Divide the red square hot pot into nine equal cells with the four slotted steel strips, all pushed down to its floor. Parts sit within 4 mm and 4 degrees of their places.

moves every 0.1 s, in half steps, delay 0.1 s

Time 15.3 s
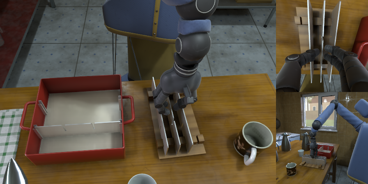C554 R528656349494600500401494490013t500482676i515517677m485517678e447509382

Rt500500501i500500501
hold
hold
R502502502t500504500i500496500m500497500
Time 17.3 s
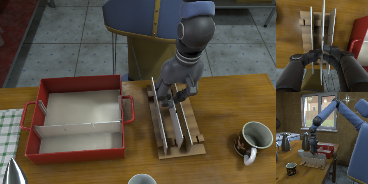C554 R527641349494600499401494490000t500490676i515509678m485510678e443500390

R463446503500526502500
R440472507500540502500
R421488508500550502500
R411496510499556504500e425508513
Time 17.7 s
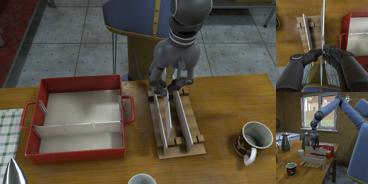C554 R520632350493600500400493507000t500490676i515509678m485510678e435497395

R408496512499560504500e426508515
R411496510499560504500e424510517
R411498510499558504500e423514519
R411500510499558504500e425516521
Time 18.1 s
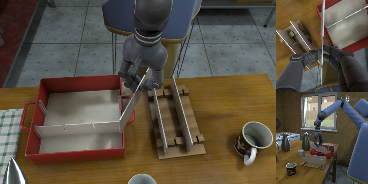C554 R497632352492600502416492553000t500490676i515509678m485510678e414500399

R411500510499558504500e425518523
R409500510499560504500e424520525
R408504512499560504500e426520527
R411502510499558504500e428520529
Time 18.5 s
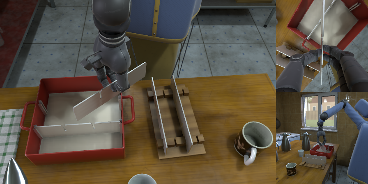C554 R477633354493600505446492584000t500490676i515509678m485510678e396503405

R411502510499556504500e429522532
R421502510499552504500e435522531
R433502508499544504500m500482491e446520527
R456500506500530502500e466514518
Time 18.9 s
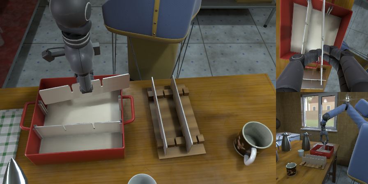C554 R459635356494600508484492598000t500490676i515509678m485510678e382508412

R479496502500516502500
R496494501
hold
hold
